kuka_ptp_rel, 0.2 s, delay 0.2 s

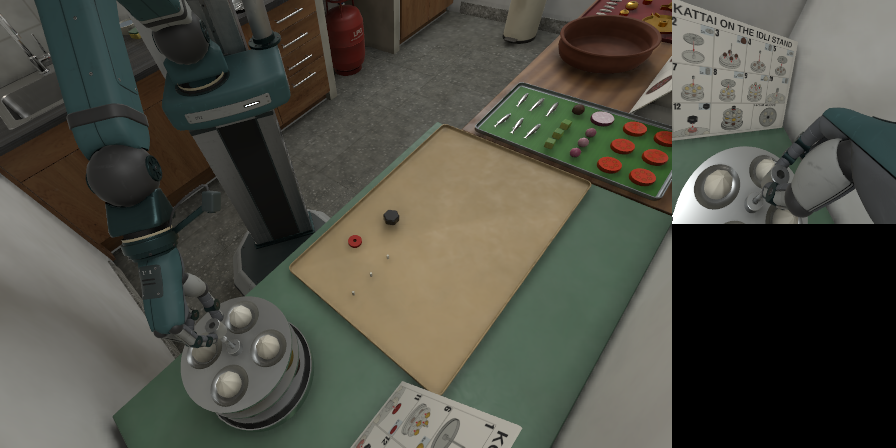R joints 2 34 97 11 20, 699 4 247, 6 20 -98, 95 -30 -1, 7, tips 15 31 124, 15 62 125, 7 45 63. Torso joints 731. Camera 931 201 705, -61 3 -79, 23 96 -14

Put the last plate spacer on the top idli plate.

PTP_REL {A1 0.03, A2 0.08, A3 -0.10, A4 0.05, A5 -0.01}
GRIP(0.0)
